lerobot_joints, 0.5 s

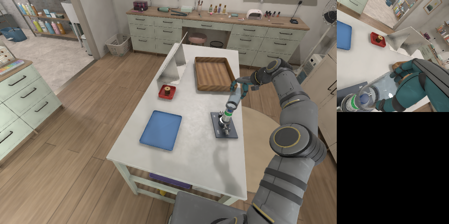R joints 24 57 43 42 -8 64 -49, 658 4 1066, 0 0 -100, 71 71 -1, 52, tips 13 7 105, 18 71 105, 3 71 105. Torso joints 584. Base. Head 16 48. Camera 16 180 1555, 64 18 -74, 27 -96 0
{"j1.pos": 24.3, "j2.pos": 56.9, "j3.pos": 42.7, "j4.pos": 41.8, "j5.pos": -7.9, "j6.pos": 63.7, "j7.pos": -48.7, "grip.pos": 64, "thumb_x.pos": 12.8, "thumb_y.pos": 7.0, "thumb_z.pos": 104.7, "index_x.pos": 17.6, "index_y.pos": 71.1, "index_z.pos": 105.4, "middle_x.pos": 3.0, "middle_y.pos": 71.4, "middle_z.pos": 105.4, "t1.pos": 584.0, "forward.pos": 0.0, "left.pos": 0.0, "turn_left.pos": 0.0, "pan.pos": 16.0, "tilt.pos": 48.0}

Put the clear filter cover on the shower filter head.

{"j1.pos": 24.9, "j2.pos": 60.3, "j3.pos": 43.0, "j4.pos": 43.9, "j5.pos": -8.2, "j6.pos": 61.5, "j7.pos": -54.7, "grip.pos": 46, "thumb_x.pos": 13.9, "thumb_y.pos": 29.0, "thumb_z.pos": 101.7, "index_x.pos": 17.7, "index_y.pos": 57.1, "index_z.pos": 103.9, "middle_x.pos": 3.3, "middle_y.pos": 63.7, "middle_z.pos": 104.4, "t1.pos": 584.0, "forward.pos": 0.2, "left.pos": 0.0, "turn_left.pos": 0.0, "pan.pos": 15.9, "tilt.pos": 48.0}
